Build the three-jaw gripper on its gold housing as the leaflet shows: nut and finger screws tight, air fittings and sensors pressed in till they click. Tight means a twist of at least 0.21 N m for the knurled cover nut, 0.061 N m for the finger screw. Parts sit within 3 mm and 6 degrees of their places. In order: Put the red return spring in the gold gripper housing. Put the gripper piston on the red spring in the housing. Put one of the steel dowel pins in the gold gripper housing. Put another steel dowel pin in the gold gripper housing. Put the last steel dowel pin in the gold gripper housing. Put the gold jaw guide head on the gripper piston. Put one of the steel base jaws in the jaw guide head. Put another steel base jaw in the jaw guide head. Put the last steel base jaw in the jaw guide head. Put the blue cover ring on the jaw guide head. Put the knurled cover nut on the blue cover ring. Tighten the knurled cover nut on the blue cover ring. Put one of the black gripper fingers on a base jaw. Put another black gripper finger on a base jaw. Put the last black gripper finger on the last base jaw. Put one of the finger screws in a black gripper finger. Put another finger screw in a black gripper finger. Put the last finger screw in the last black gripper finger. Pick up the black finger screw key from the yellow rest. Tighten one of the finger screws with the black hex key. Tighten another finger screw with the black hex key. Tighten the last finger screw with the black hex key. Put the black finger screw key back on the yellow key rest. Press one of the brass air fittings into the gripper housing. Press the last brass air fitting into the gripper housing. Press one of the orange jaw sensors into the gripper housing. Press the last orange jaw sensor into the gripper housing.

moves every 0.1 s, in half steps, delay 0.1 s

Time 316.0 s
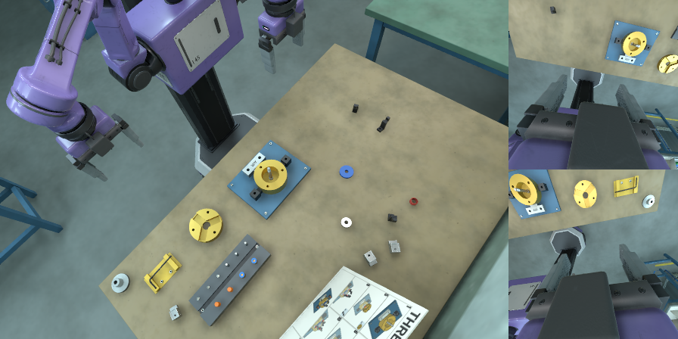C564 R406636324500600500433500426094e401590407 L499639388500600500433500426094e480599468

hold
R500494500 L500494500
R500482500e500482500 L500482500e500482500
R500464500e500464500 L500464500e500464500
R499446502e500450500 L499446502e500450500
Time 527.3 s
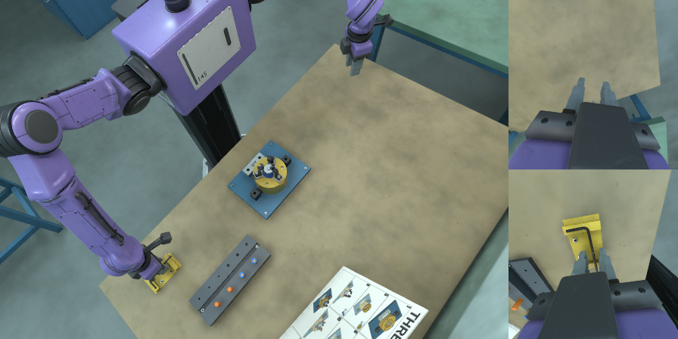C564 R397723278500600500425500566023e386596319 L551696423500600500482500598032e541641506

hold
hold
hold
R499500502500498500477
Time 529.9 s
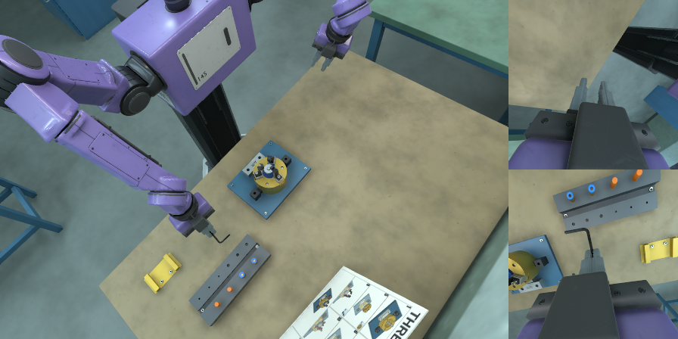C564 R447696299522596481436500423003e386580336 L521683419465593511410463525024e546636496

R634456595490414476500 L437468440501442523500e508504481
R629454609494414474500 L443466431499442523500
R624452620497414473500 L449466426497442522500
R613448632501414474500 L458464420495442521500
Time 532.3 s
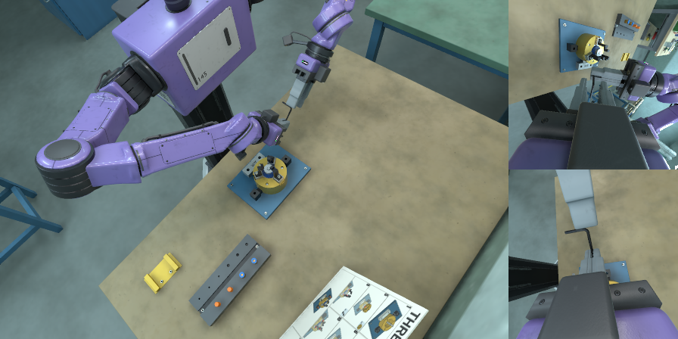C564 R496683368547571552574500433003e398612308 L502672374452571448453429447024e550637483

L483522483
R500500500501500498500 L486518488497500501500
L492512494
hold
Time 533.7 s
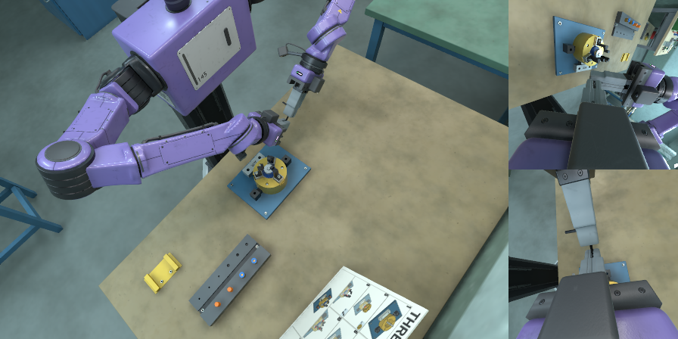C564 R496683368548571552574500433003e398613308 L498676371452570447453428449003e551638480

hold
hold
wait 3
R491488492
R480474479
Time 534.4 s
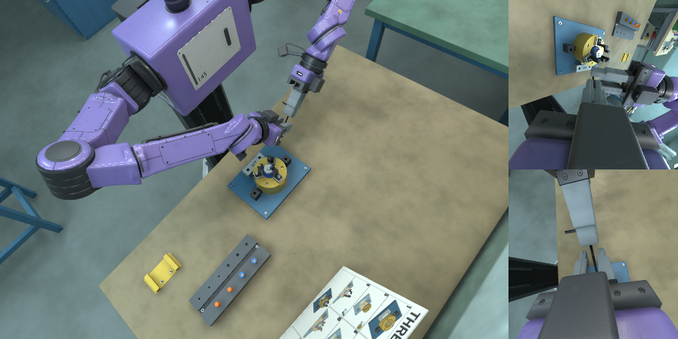C564 R496683368548571552574500433020e397613308 L498676371452570447453428448003e551638480

R461460458
R443458441
R427472423
R418490412 L498500499501500498500
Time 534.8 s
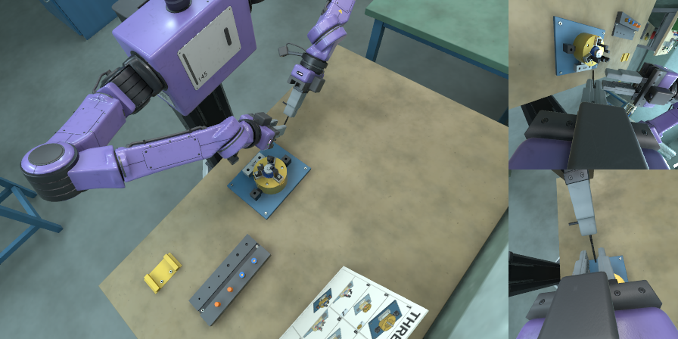C564 R490677362548570552574499433020e387615308 L498676371452570447453428449003e551638480

R412504405 L497498498504498498500
R412510403 L496498495506496495500
R410512401 L487494491511490491500
R409512403 L480492486519482486500e504462452
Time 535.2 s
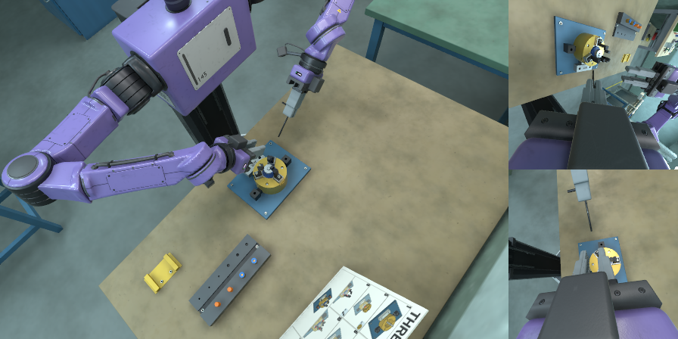C564 R475676345549570552574499433020e365627311 L498676371453571448453430447003e551637479

R409512403 L472488478526476479500e500442420
R409510403 L466486472533470477500
R408512400 L465486466540466474500
R410512401 L465486463541464475500
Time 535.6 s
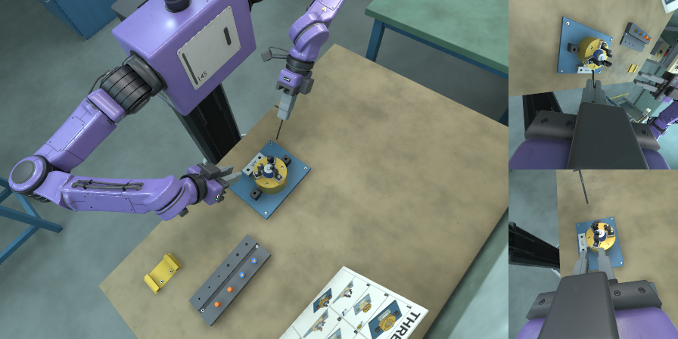C564 R457678326549570552574499433020e349647321 L493674366471585456455447428003e550623461

R414510407 L467488460543462476500
R423508415 L468492458544462479500e422416373
R439506434 L471496458544462482500e415436380
R457506453 L474502460542464488500
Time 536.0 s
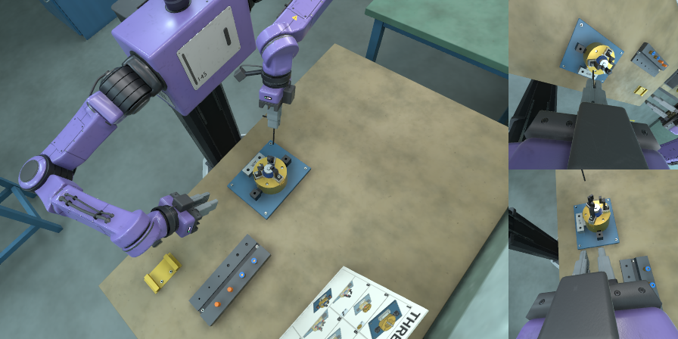C564 R442679309548570552574499433020e346653325 L487672359491597477468475408003e537607438

R477504474 L479514466536466491500
L487522474526468494500
L493532485517472497500
L498536492508476498500
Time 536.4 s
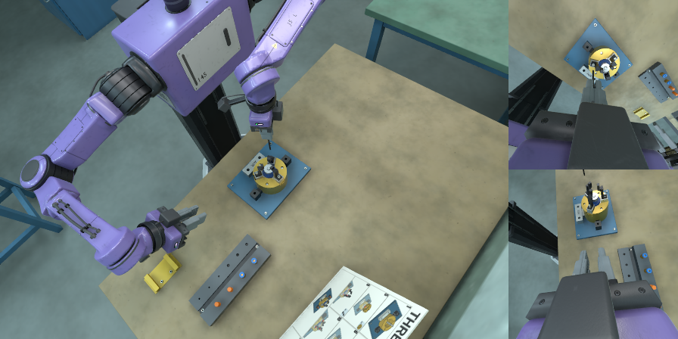C564 R438680304548570553574500433020e345653326 L483675353500600498488498401003e526603424

L499532497503482499500e496512485
L500524500500488500500e503510492
L500514500
hold
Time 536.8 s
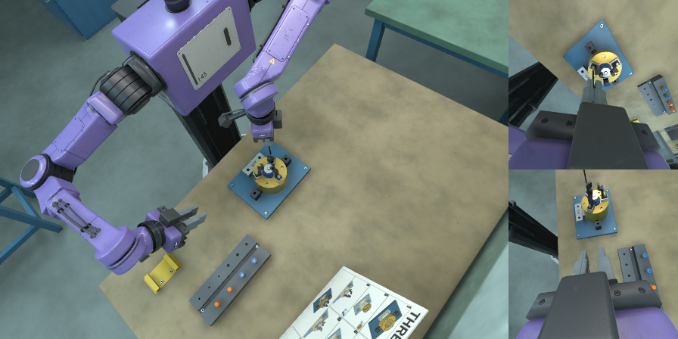C564 R438680305548571552574500433020e345653326 L483680352500600500499500400003e525605422

hold
hold
hold
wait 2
L502504501500518500500
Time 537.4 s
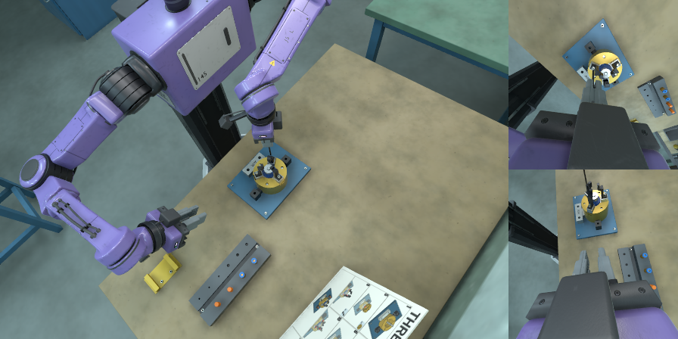C564 R438680305548570552574500433020e345653326 L483681352500600500499500400003e525605422

L501508503500536500500
L501514503500554500500e518532495
L500516500500560500500
L500516500500554500500
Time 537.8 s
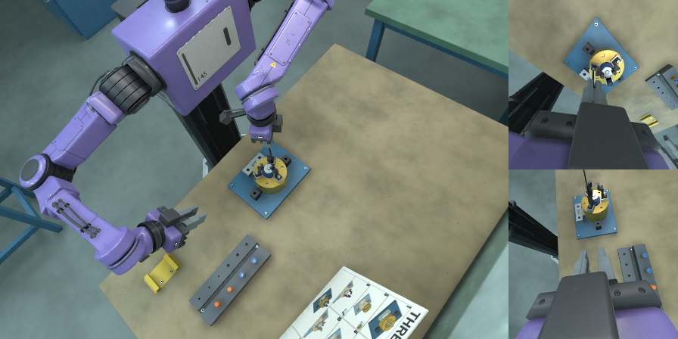C564 R438680305548570552574500433020e345653326 L483682353500600500476500403003e526607422

L500514500500540500500
L499512502500524500500
L500510500
hold
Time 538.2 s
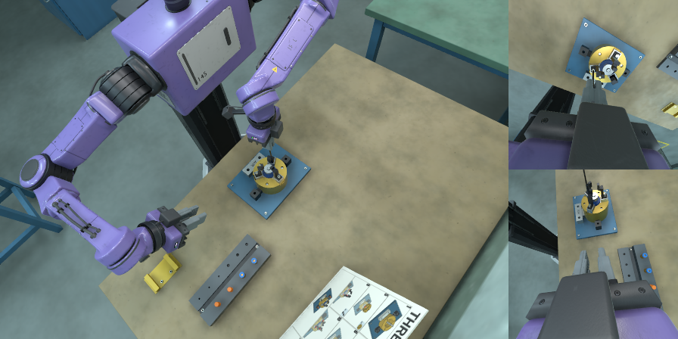C564 R438680305548570552574500433020e345653326 L483685352500600500454500411003e529612421

L500504500
hold
hold
hold
L500500500500546500500e513528499
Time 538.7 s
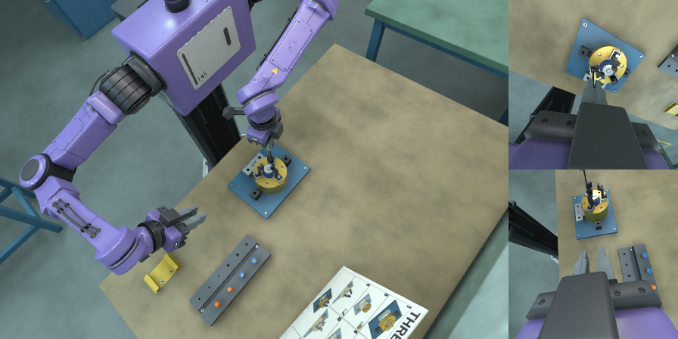C564 R438680305548570552574500433020e345653326 L483686352500600500454500411003e528612421

L500500500500594500500
L502500501500628500500e524560497
L502500501499636502500
L499500502500636500500e516562494
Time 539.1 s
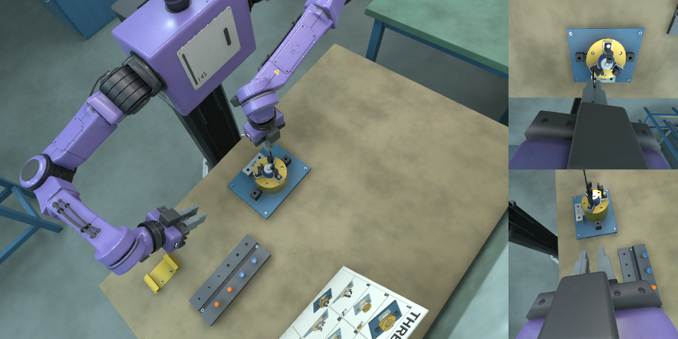C564 R438680305548570552574500433020e345653326 L483686352500600500414500449003e531618420

L499500502500638500500
L499500502500638500500e509562494
L499502502500638500500
L500502500500636500500e505562496
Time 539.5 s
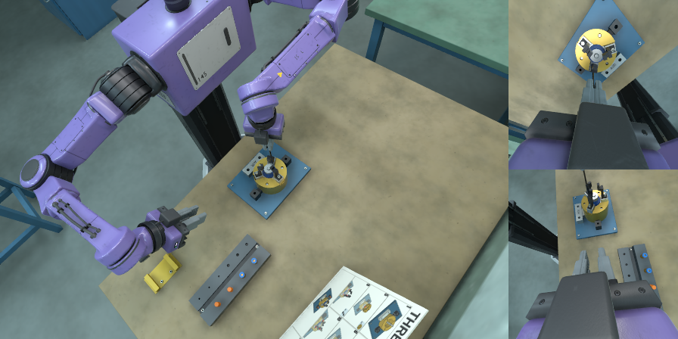C564 R438680305548570552574500433020e345653326 L483686353500600500409500542003e534631420

L500502500500636500500e502558497
Re497492501 L499502502500636500500e498562496
L499502502500638500500e495558494
L499502502500638500500e492560494
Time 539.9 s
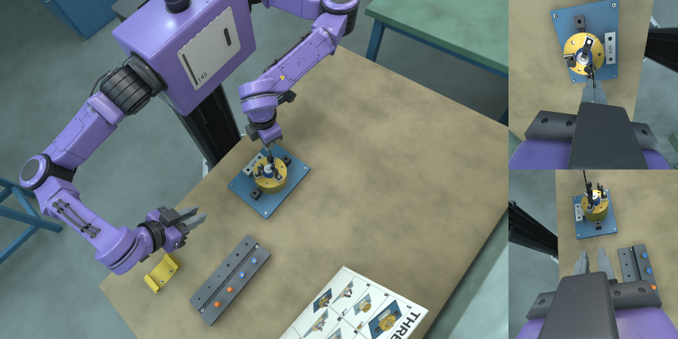C564 R438680305548571552574500433020e345652325 L483686353500600500472500596003e534642419

L500502500500636500500
L500502500500636500500e486560495
L499502502500636500500
L499502502500638500500
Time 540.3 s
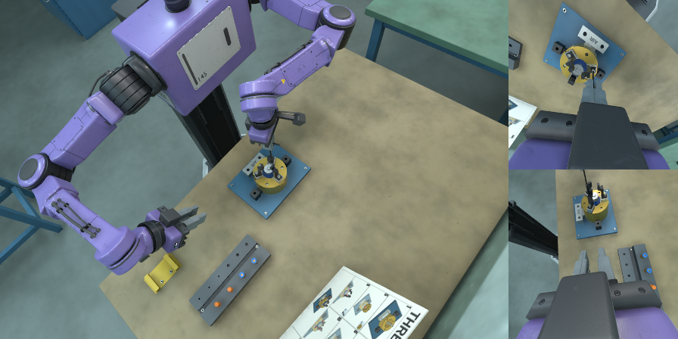C564 R438680305548571552574500433020e345652325 L483686353500600500553500585003e532652418

L499502502502638501500e493526500
L499502502502638501500e496512499
L499502502502636501500e498502499
L499502502500636500500e498504499
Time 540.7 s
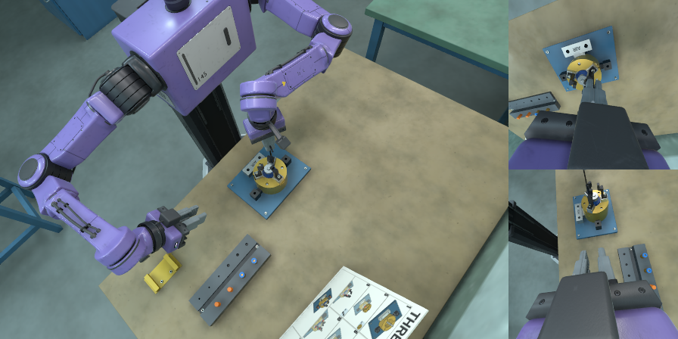C564 R438680305548570552574500433020e345652325 L483686353500600499597500526003e531655418

L499502502500638500500e498504499
L499502502502638501500e498502499
L500502500502638501500e498500499
L499502502502636501500
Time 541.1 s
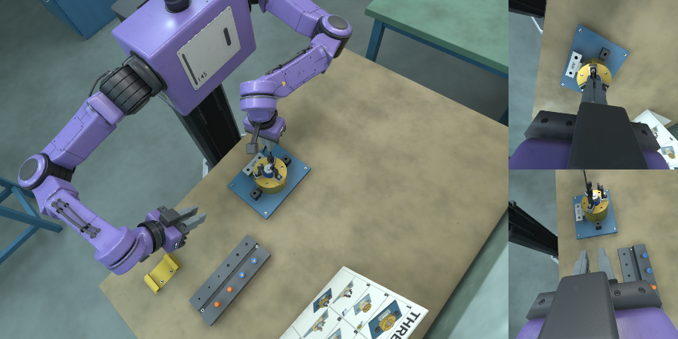C564 R438680305548570552574500433020e345652325 L483686352500600499577500436003e531656418

L499502502500636500500
L499502502500638500500
L497502501500630500500e468556493
L498502499500590500500
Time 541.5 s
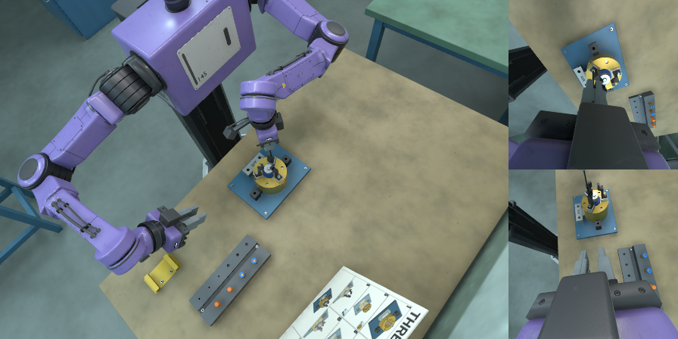C564 R438680305548571552574500433020e345652325 L483686353500600499513499401003e529660417

L498502499500544500500
hold
L500502500500502500500
hold
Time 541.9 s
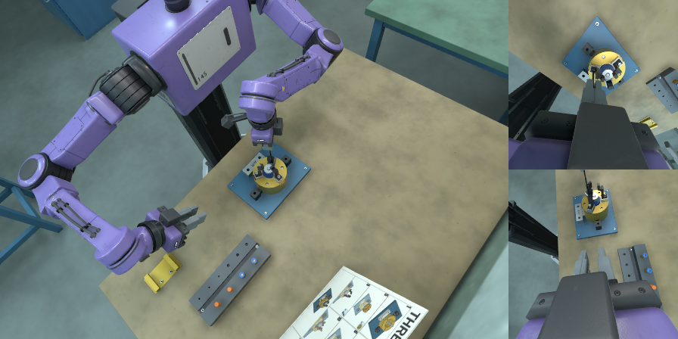C564 R438680305548571552574500433020e345652325 L483686352500600500483499401003e526665416

hold
L500494500500486500500
L500488500500466500500e506486499
L502486501500428500500
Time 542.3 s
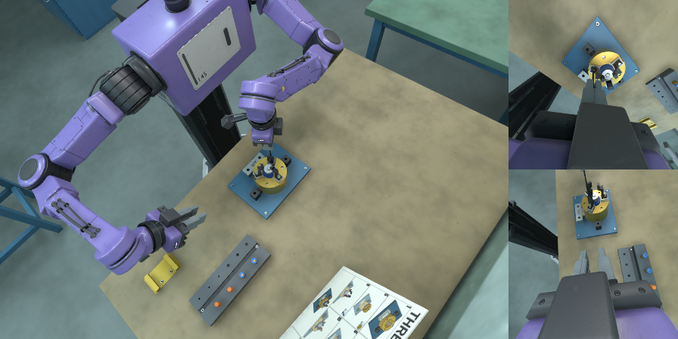C564 R438680305548570552574500433020e345652325 L483685352500600500491500400003e526664416

L501488503500392500500
L502494501500370500500e527448507
L500496500499362502500
L500498500499360502500e523448509
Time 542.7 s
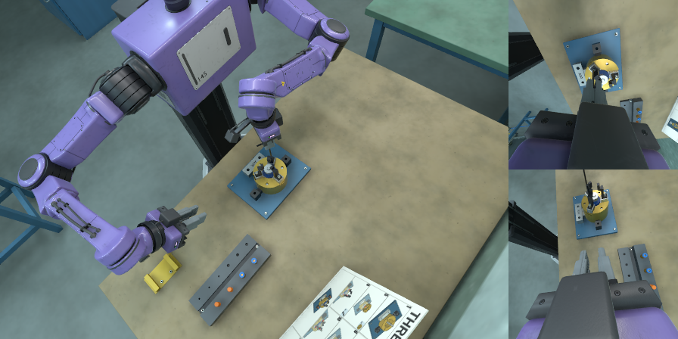C564 R438680305548571552574500433020e345652325 L483684353500600500559500419003e530655417

L502500501500360500500
L501500503502360501500e515444506
L502500501502360501500
L500498500499360502500e512444508
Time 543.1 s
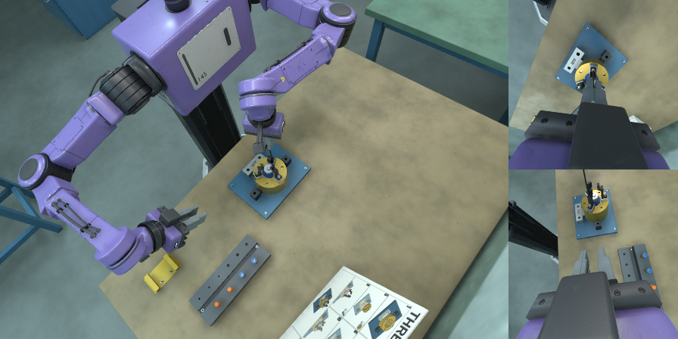C564 R438680305548570552574500433020e345652325 L483684353500600500600500494003e533645418

L500498500500362500500e507442507
L499500502500362500500e502446504
L499500502500360500500
L500500500500360500500e498442506
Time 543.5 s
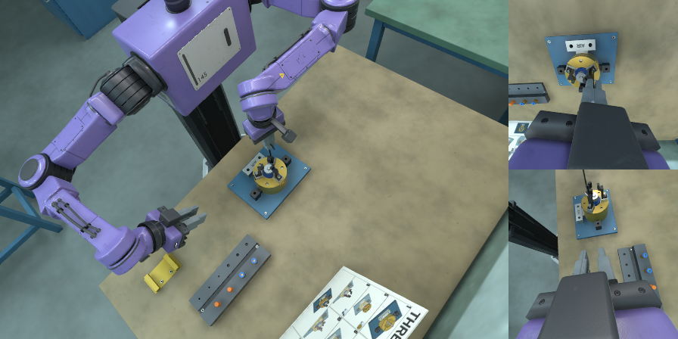C564 R438680305548570552574500433020e345652325 L483684353500600500569500572003e534634419

L502500501500360500500
L500500500500360500500e491444503
L500498500500360500500
L500498500500362500500e485444504
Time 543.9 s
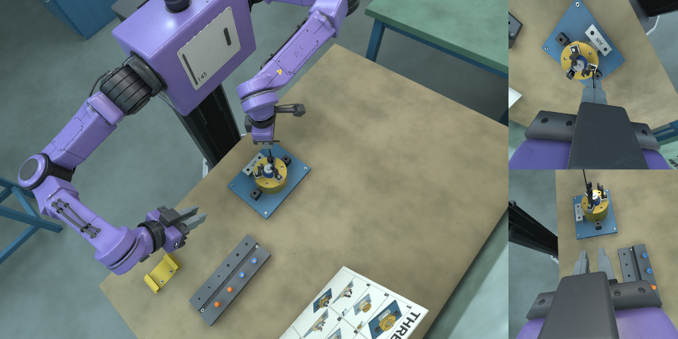C564 R438680305548571552574500433020e345652325 L483684353500600500489500599003e533623420

L500498500500362500500
L500500500502360501500e479444505
L500500500499360502500
L500500500499360502500e474444506
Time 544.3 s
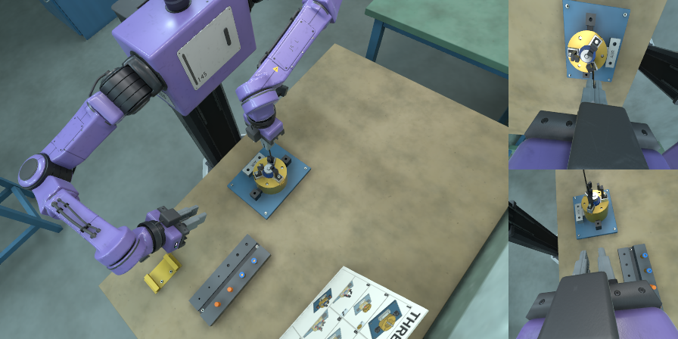C564 R438680305548570552574500433020e345652325 L483684353500600500424500565003e530615421

L500500500500360500500
L500498500502360501500e463446504
L500498500500368500500
L500498500500410500500
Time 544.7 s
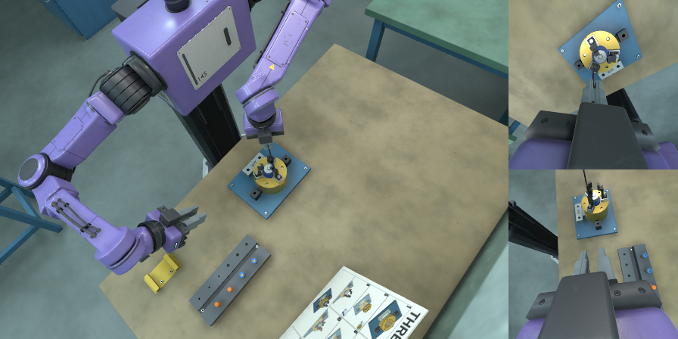C564 R438680305548570552574500433020e345652325 L483684353500600500403500474003e522602422

L502500501500456500500
hold
hold
hold
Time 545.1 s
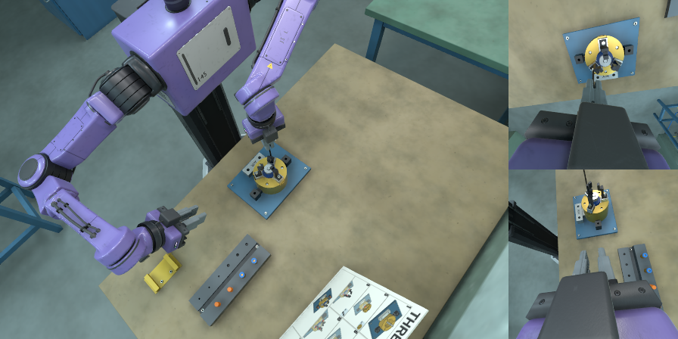C564 R438680305548570552574500433020e345652325 L483684353500600500410500456003e520600422

L500500500500500500500
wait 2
L500502500
L500506500e507508497
L500510500
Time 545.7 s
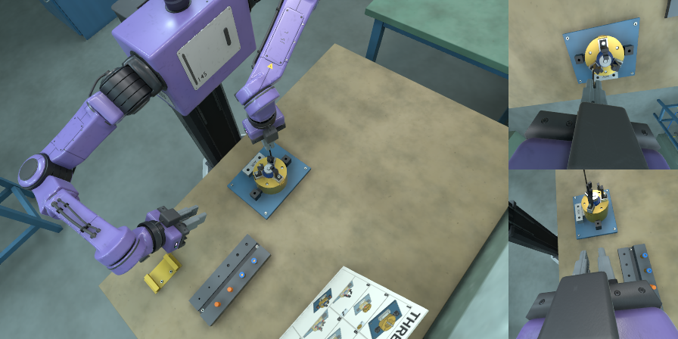C564 R438680305548570552574500433020e345652325 L483684352500600500410500455003e520600422

L500510500
hold
hold
hold
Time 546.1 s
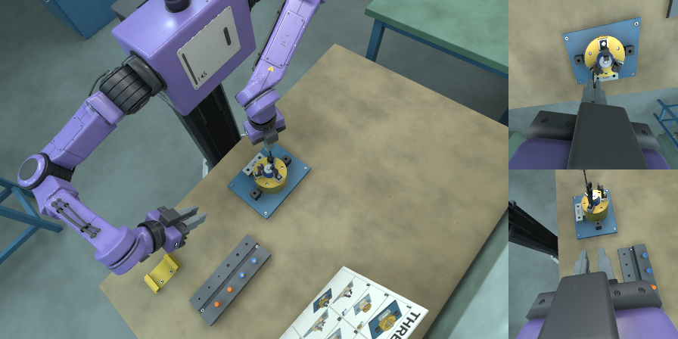C564 R438680305548570552574500433020e345652325 L483686352500600500410500456003e521601421

hold
L499500502500550500500
L499500502500598500500e533542498
L500502500500634500500
L502502501500640500500e541564497
